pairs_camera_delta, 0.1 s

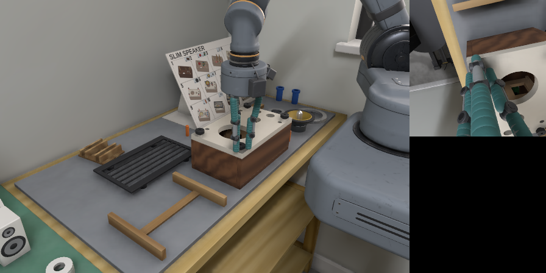R 88 17 806, 1 89 46, -99 -5 12, 23. Base. Camera 524, 0 -89 -47

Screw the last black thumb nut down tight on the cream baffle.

rotation rx=+0.5 ry=+25.7 rz=+13.5 grip=-4
